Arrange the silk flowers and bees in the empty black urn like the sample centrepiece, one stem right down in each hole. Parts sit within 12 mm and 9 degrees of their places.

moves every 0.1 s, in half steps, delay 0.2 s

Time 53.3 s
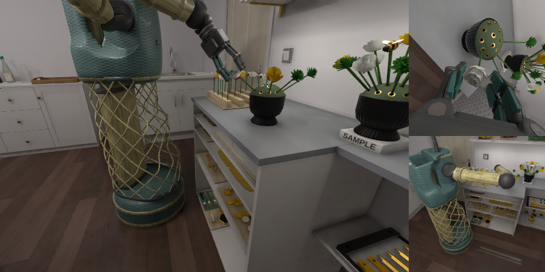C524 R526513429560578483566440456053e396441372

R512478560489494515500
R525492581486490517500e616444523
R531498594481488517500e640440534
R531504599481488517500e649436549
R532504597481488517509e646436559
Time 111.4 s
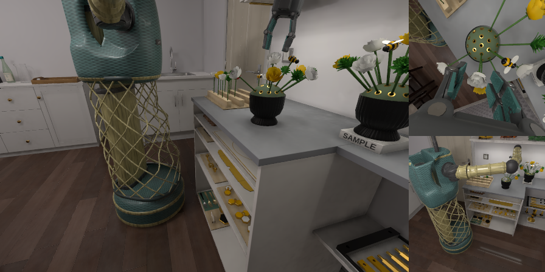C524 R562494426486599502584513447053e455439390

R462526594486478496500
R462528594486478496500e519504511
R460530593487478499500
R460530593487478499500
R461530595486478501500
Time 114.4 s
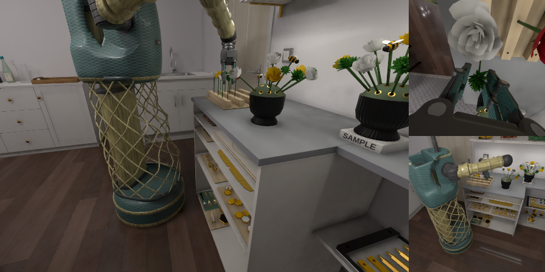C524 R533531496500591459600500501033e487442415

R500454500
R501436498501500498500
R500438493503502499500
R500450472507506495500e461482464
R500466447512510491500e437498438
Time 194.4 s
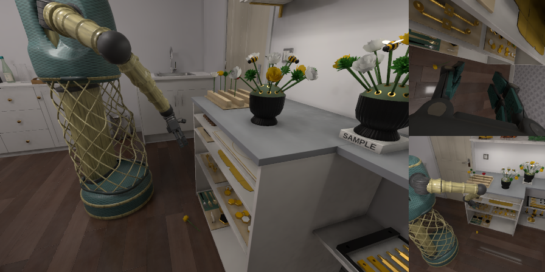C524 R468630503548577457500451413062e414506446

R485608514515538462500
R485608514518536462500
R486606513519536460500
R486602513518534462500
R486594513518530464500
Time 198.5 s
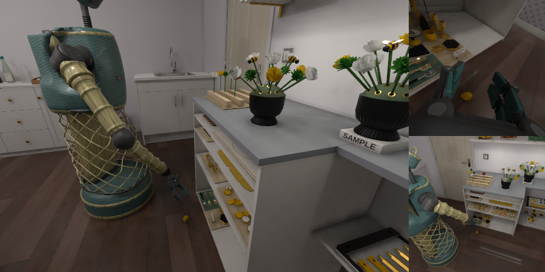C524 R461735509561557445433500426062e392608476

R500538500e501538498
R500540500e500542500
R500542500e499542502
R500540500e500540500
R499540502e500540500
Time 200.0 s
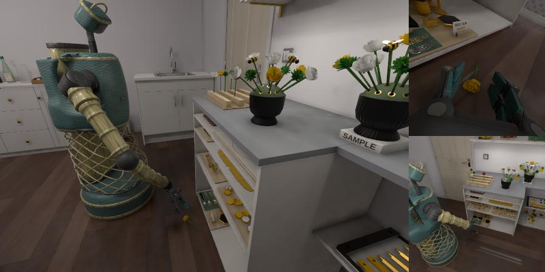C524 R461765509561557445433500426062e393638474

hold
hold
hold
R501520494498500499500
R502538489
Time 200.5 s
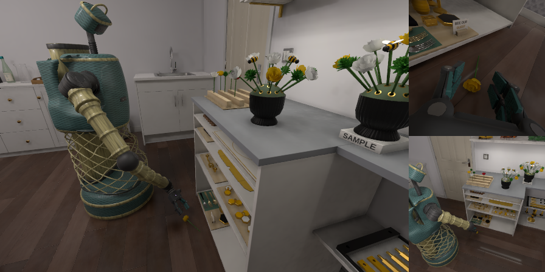C524 R461765509561557445433500426062e392638475

R504542489
R509538489501500498500
R512534486
R513534489
R513532489
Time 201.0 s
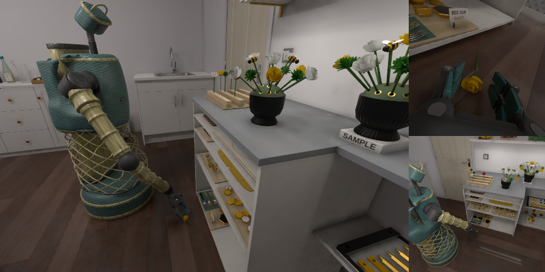C524 R463776506562556444433500426062e390643483

R512528491
R507514495
R501504498
R500500500
R500500500500500500470
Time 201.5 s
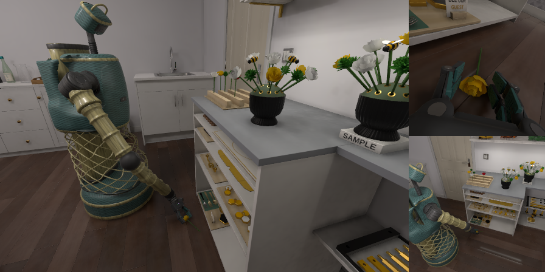C524 R465781504562556445433500426062e389646489

hold
hold
hold
hold
hold
hold
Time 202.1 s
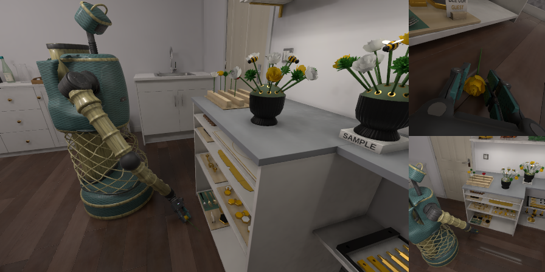C524 R465781504562556445433500426036e389646489

hold
hold
R500498500
R500490500e500490500
R500482500e499480502
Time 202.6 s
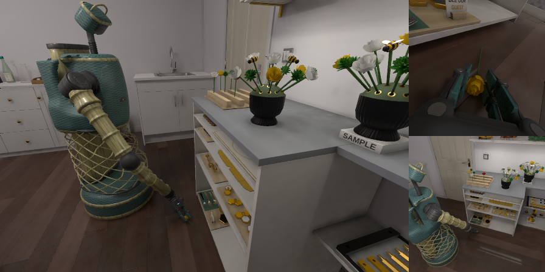C524 R465781504562556445433500426033e389646489

R500474500e498474503
R500468500e499468502
R500460500e500460500
R500454500e502456497
R500450500e503454490
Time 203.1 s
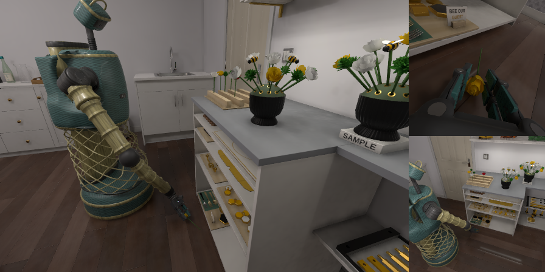C524 R465773504562556445433500426033e389638489

R501450498e503454488
R501456498e500458496
R500462500e499460502
R500462500e499460502
R500458500e500460500
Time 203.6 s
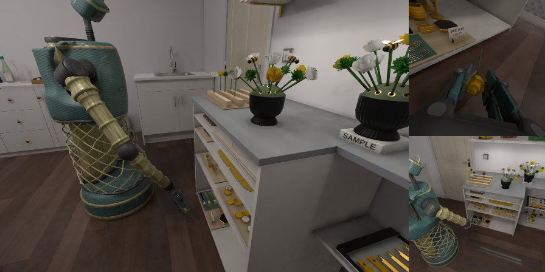C524 R465760504562556445433500426033e390626487

R500460500e499460502
R500460500e499460502
R500458500e501458498
R500460500e501460498
R500464500e500464504
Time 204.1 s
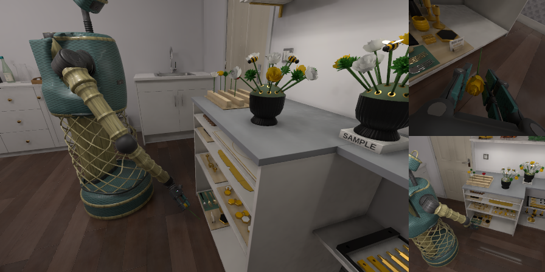C524 R465750504562556445433500426033e389617487

R500462500e499460502
R500460500e500460500
R500460500e500460500
R500462500e499462502
R500460500e499460502
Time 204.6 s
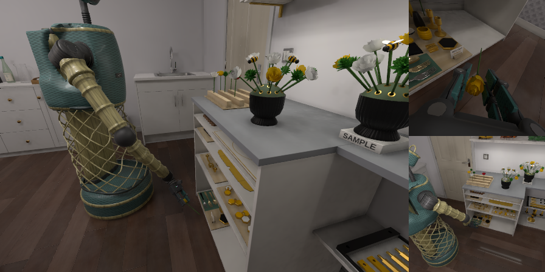C524 R465738504562556445433500426033e390604487

R500458500e500458500
R500458500e500458500
R500458500e500460500
R500460500e499460502
R500460500e499460502
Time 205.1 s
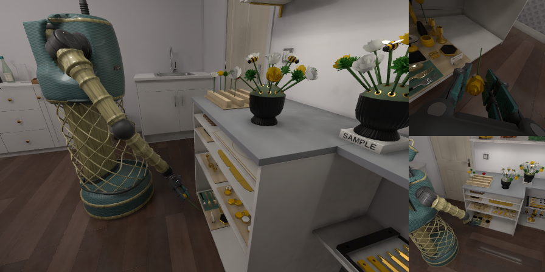C524 R465728504562556445433500426033e390595487

R500458500e500458500
R500458500e500458500
R500460500e499458502
R499458502e500458500
R500456500e501458498
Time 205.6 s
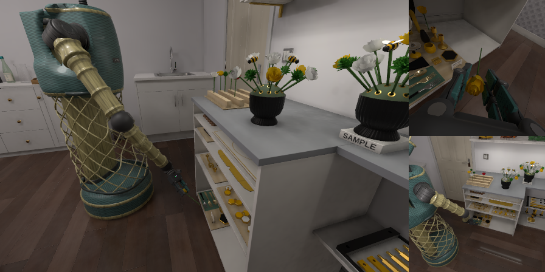C524 R465716504562556445433500426033e389581487

R500458500e500458500
R500460500e499460502
R500460500e499460502
R500458500e500458500
R500462500e500460504
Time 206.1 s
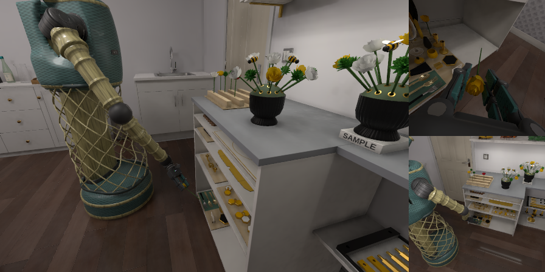C524 R465706504562556445433500426033e389572487

R500468500e496464511
R499476502e496472511
R499482502e499482506
Re500492500
R500496500
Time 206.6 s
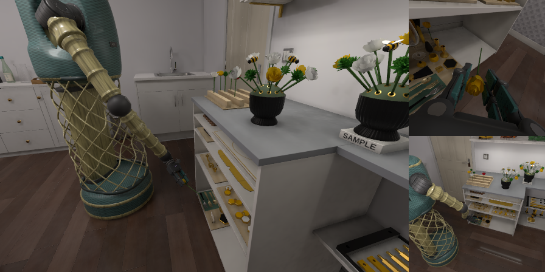C524 R465697504562556445433500426033e389562489

hold
hold
hold
R498474499496496507500
R498446496491490516500
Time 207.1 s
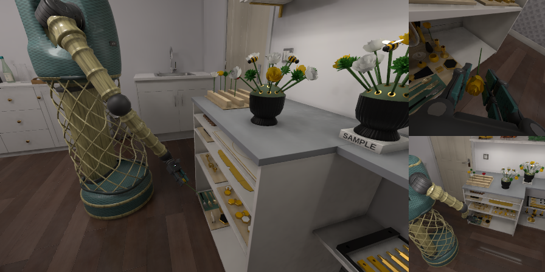C524 R465696504562556445433500426033e389561489

R496420491485486522500
R495402493483482525500
R495392493483480529500
R493390492482480531500
R493390492481480528500
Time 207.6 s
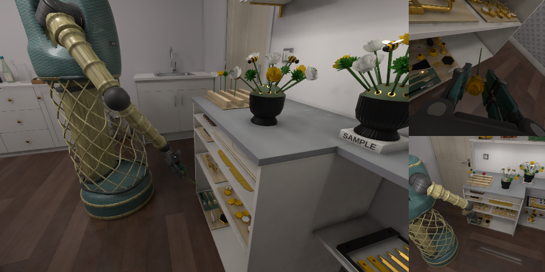C524 R464675503557561446446478419033e398545467

R493392492483480529500
R495392493483478529500
R495392493483478529500
R495390493483478529500
R493390492483478529500
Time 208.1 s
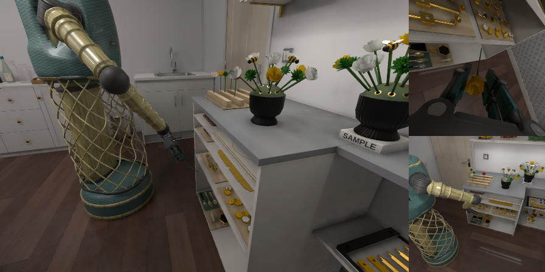C524 R462645501551568447473454416033e408521451

R493390492485478530500
R495392493485478530500
R495390493485476530500e517402466
R493390492487476530500
R492392493487476530500
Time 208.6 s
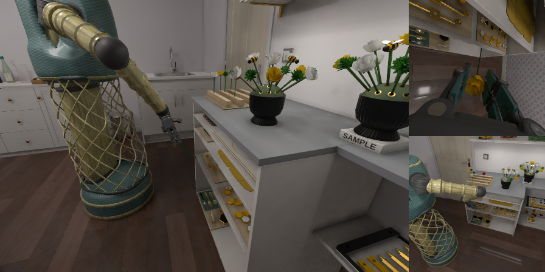C524 R460615499543573448506439421033e415495441

R495390493487476530500
R494390494487474530500
R494390494488474528500
R493390492490476529500e493402480
R493388492489474531500
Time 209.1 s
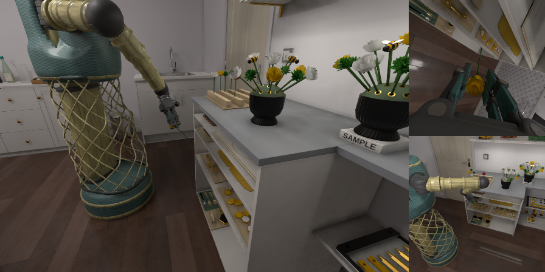C524 R458586498536578449541438433033e417467435

R494390494490474529500
R494390494491474527500
R494390494492474530500e475406483
R494390494492472530500
R494390494493472528500
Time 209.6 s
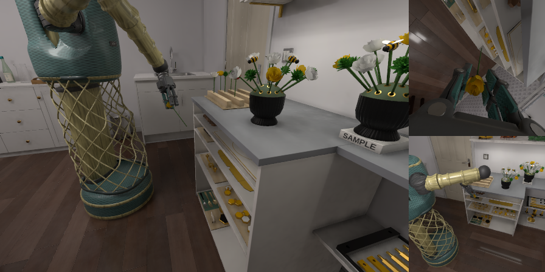C524 R457559496528582450568446450033e413445431

R492390493493472528500
R494390494495472529500e459420488
R494390494496472528500
R495392493496472528500
R494390494496470528500
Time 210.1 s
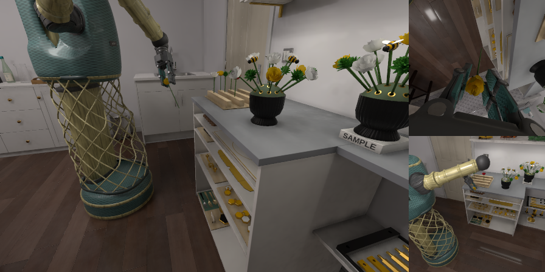C524 R455527494519586452591467477033e401418427

R493390496497470529500e454440492
R493388496498472527500e453448489
R494398494498474524500e460454493
R496410495499476522500
R498432496499482518500
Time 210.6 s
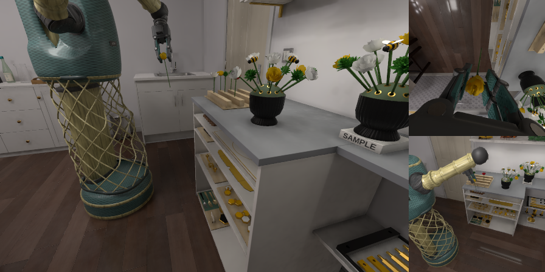C524 R453500493511588454599488501033e391404425

R498452499499488513500
R500476500499494506500
R500492500499498502500
hold
hold
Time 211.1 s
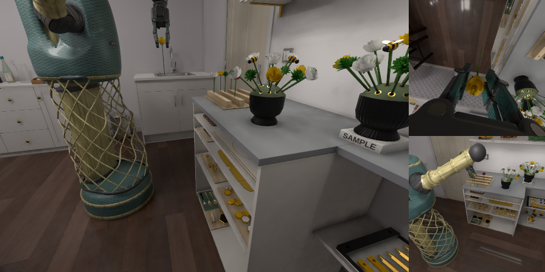C524 R452487492506589455599500514033e385397424

B502500500
B510500500
B520500500
B530500500
B539500500
B547500500
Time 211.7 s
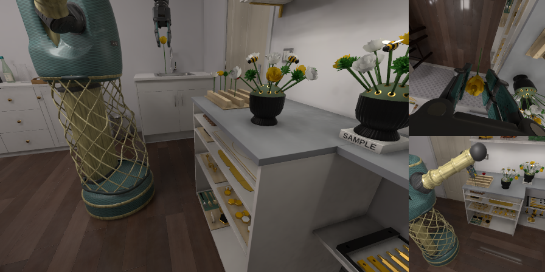C524 R458486491507589455599500514033e393397422

B554500501
B558500501
B560500500
B561500500
B560500501
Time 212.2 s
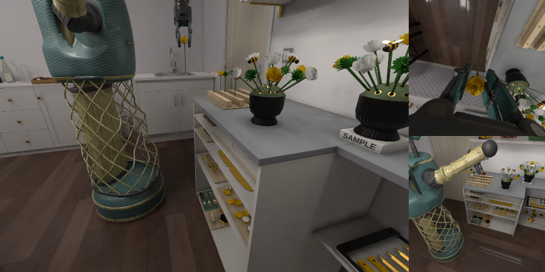C524 R482487485506589455599500514033e415397417

B557500501
B551500500
B545500500
B536500501
R496498502 B526500501
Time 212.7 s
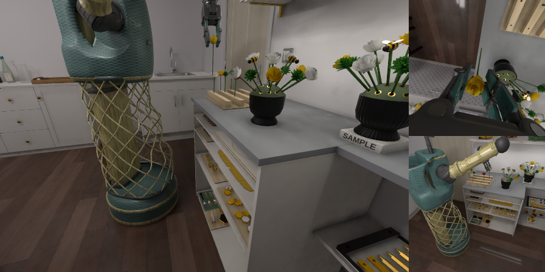C524 R516487477506589455599500514033e451397409

B517500500
hold
hold
hold
hold
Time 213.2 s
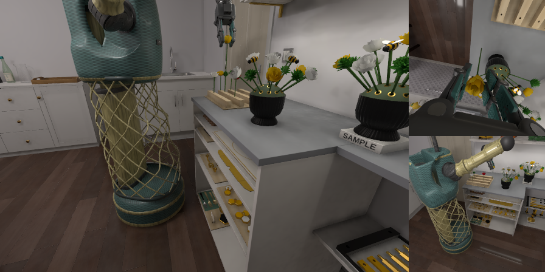C524 R526487475506589455599500514033e459397407

hold
hold
hold
hold
hold
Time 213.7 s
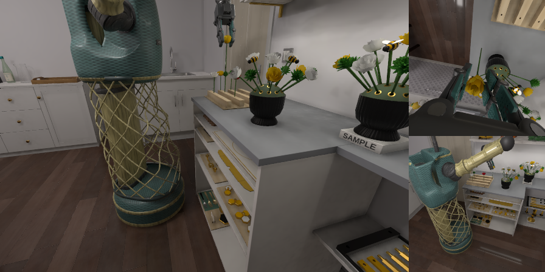C524 R526487475506589455599500514033e459397407

hold
R506482485495500501500
R514462469489500503500
R524446454486498504500
R534438446484498504500
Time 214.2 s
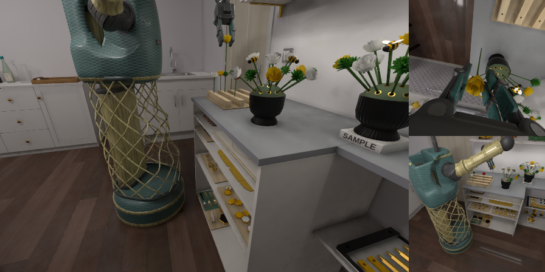C524 R526485474506588453599501514033e458396407

R545434443485500503500
R550438446487500499500
R556452451490500497500e498492503
R562470457494500494500e508504502
R570498459498500492500
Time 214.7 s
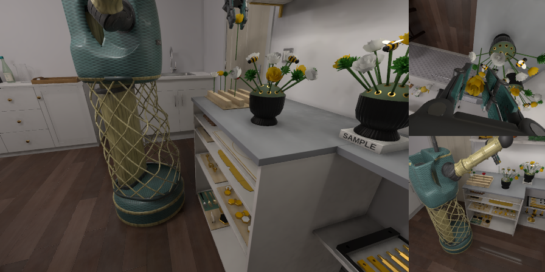C524 R536469460504582443599505514033e454390409

R572522463502500492500
R568546470509500496500
R562564476513500501500
R552570482515500502500
R541568485516498500500
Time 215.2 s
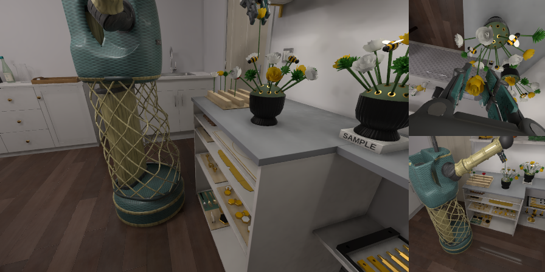C524 R554471449507582444599501514033e459394409

R530554487513498498500
R519536490510500499500
R511518497
hold
hold
